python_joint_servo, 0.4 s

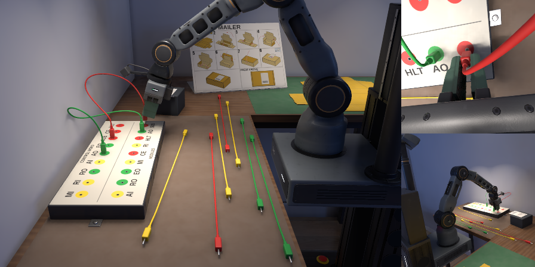R joints 4 23 103 4 36 -9, 565 -31 78, 31 1 -95, 4 -100 0, 11. Torso joints 437. Base. Camera 373 971 442, 4 -92 -40, -100 -4 0
arm.servo_j([0.075, 0.399, 1.801, 0.062, 0.634, -0.157])
arm.gripper.move(0.011)
torso.move(0.437)
base.move(0.000, 0.000, 0.000)

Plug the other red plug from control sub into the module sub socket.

arm.servo_j([0.072, 0.435, 1.771, 0.061, 0.629, -0.154])
arm.gripper.move(0.000)
